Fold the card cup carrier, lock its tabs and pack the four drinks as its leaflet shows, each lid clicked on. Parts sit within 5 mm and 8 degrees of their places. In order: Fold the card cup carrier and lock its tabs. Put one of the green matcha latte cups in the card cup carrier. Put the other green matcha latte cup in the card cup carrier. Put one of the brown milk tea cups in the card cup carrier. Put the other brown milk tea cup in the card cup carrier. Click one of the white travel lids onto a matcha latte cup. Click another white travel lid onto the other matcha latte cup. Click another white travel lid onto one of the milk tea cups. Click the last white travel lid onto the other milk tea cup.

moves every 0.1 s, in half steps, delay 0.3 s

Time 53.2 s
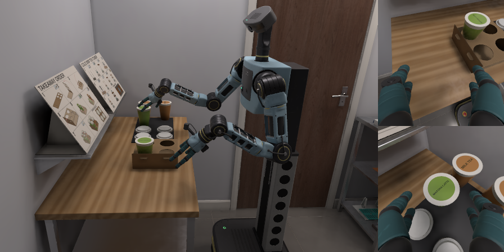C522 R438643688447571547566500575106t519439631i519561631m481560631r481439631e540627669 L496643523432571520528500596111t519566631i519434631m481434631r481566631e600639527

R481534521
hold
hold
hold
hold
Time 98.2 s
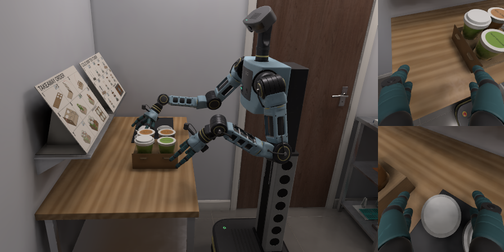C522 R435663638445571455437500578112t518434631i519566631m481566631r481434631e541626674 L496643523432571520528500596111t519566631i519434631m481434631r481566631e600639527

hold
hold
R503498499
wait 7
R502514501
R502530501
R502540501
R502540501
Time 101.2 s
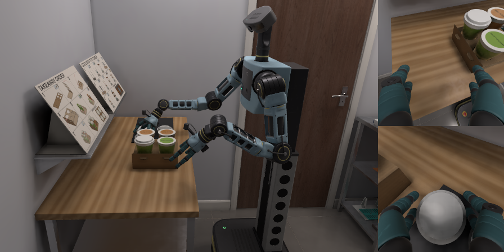C522 R435671637445571456437500578080t518452632i519548632m481555631r481445631e541627672 L496643523432571520528500596111t519566631i519434631m481434631r481566631e600639527

R502472501m500486499r500513499
R503442502m500484499r500515499
R507410500m500481500r500518500e498492524
R513386498m500479500r500520500
R520370493498498499500m500477500r500522500
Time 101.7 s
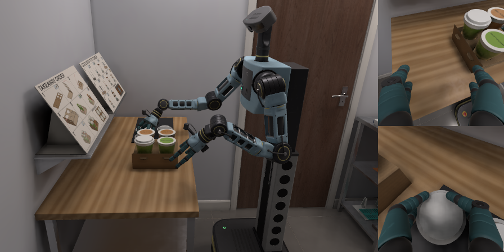C522 R435670637445571456437500578045t518465631i519526630m481554630r481446631e541627672 L496643523432571520528500596111t519566631i519434631m481434631r481566631e600639527

R530364487498496499500m500476500r500525500
R549374470500494500500m500474500r500527500
R568394449500492500500m500472499r500529499
R587426425500492500500m500470499r500531499
R598456409498490499500m500468499r500533499
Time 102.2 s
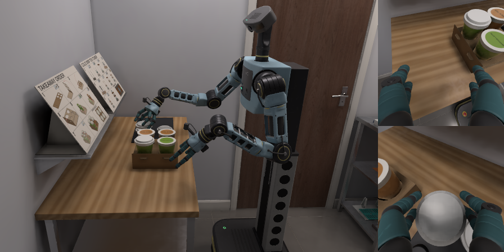C522 R436652637445571456437500578069t518457631i519542631m481553630r481446629e541625677 L496643523432571520528500596111t519566631i519434631m481434631r481566631e600639527

R604482398498490499500m500466498r500535498
R604496394498490499500m500464498r500537498
R606504390498490499500m500462497r500539497
R606506390498488499500m500460497r500541497
R606506390498488499500m500459496r500542496
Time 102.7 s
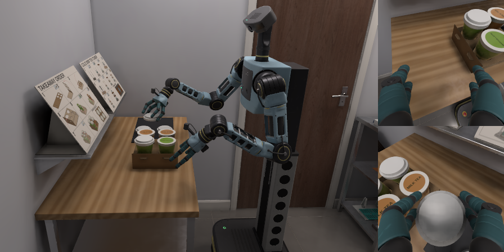C522 R452635623447571453433499574069t518457631i519543631m481553630r481446629e546629677 L496643523432571520528500596111t519566631i519434631m481434631r481566631e600639527

R605506392500488500500m500457495r500544495
R604506394500490500500m500455495r500546495
R601506399500490500500m500453494r500548494
R588504414498492499500m500451493r500549493
R571504432498492499500m500450492r500551492
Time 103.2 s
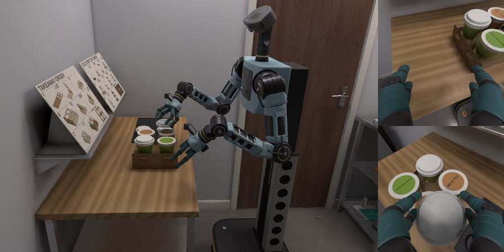C522 R472637602450571449428500570069t518457631i519543631m481553630r481447629e554634670 L496643522432571520528500596111t519566631i519434631m481434631r481566631e600639527

R545502457m500449492
hold
hold
hold
hold
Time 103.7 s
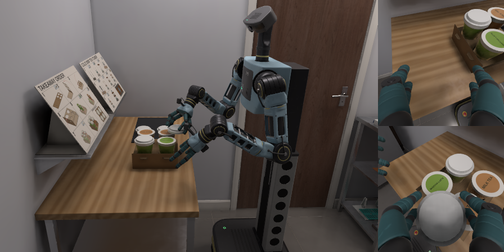C522 R488638586453570447425500566069t518457631i519543631m481553630r481447630e559637664 L496643522432571520528500596111t519566631i519434631m481434631r481566631e600639527

hold
hold
hold
R502500504
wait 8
R489502487e483496493
R476508470
R459512451
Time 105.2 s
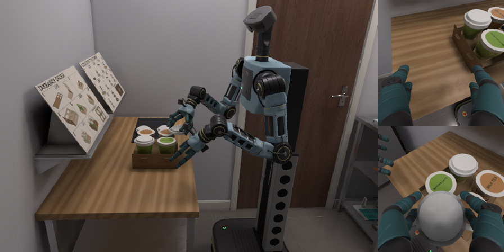C522 R489638585454571446424500565069t518457631i519543631m481553630r481447630e560638664 L496643522432571520528500596111t519566631i519434631m481434631r481566631e600639527

R450516439
R446516437
R448514438
R458512448
R469508462
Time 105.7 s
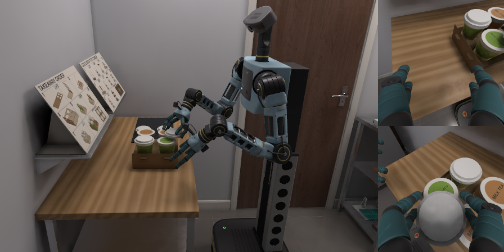C522 R483640578454571447424500566069t518457631i519543631m481553630r481447630e555636659 L496643522432571520528500596111t519566631i519434631m481434631r481566631e600639527

R482506476
R493506489
R498506496
R500506500
R501508503
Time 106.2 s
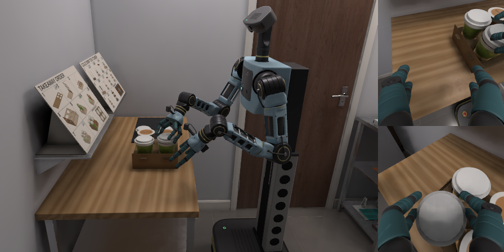C522 R476643569454571447424500565069t518457631i519543631m481553630r481447630e549633651 L496643522432571520528500596111t519566631i519434631m481434631r481566631e600639527

R502510504
R502510504
hold
hold
hold
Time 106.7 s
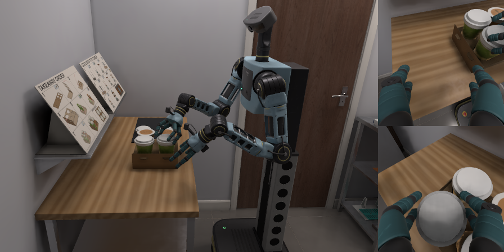C522 R475644569453570446424500565069t518457631i519543631m481553630r481447630e550633651 L496643522432571520528500596111t519566631i519434631m481434631r481566631e600639527

R502498501
R502492501
R502490501
R501490503
R501494503
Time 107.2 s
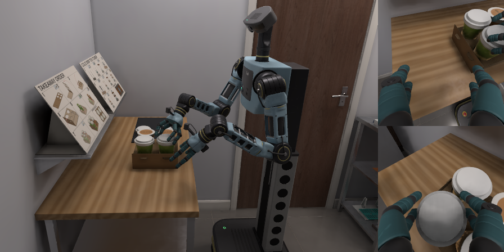C522 R475644569453570447424499565069t518457631i519543631m481553630r481447630e550633651 L496643522432571520528500596111t519566631i519434631m481434631r481566631e600639527

R502498504
R502502504
R501506503
R501508503
R501510503
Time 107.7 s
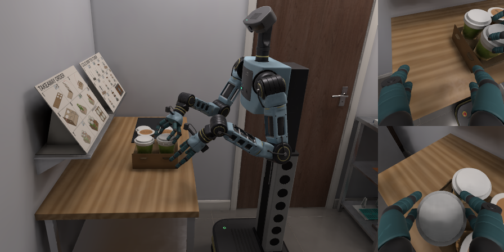C522 R475643569454571447424500565069t518457631i519543631m481553630r481447630e549632650 L496643522432571520528500596111t519566631i519434631m481434631r481566631e600639527

R502508504
hold
hold
R502500501
R502500501
